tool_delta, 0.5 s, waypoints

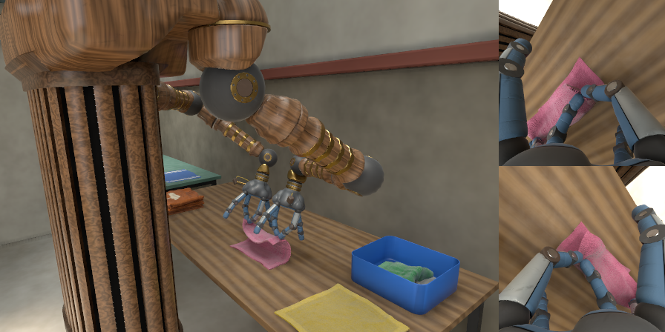R 96 539 1189, -33 91 -24, -59 0 81, 1, tips 0 -11 176, 115 0 177, -1 9 175, -129 0 171. L -23 540 1344, -33 91 -24, -53 3 85, 0, tips 0 12 175, 116 0 177, -1 -8 173, -129 0 171. Base. Camera 649, -1 22 98, 100 4 0

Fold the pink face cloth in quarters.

R513498531500500500499t500513492i500500500m501480486r499500500 L513502531500499500500t500487492i500500500m500515489r499500499 B500500500
